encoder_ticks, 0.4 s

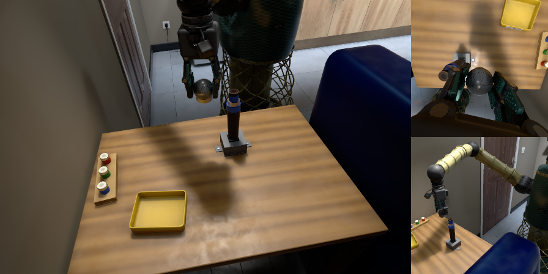R joints 143 46 33 91 -56 -78 -141, 769 -427 233, 0 0 -100, -27 -96 0, 50. Torso joints 456. Camera 1285 -481 546, -73 7 -68, 16 99 -7
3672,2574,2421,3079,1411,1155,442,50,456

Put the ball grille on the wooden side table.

3653,2585,2365,3093,1401,1225,613,42,456
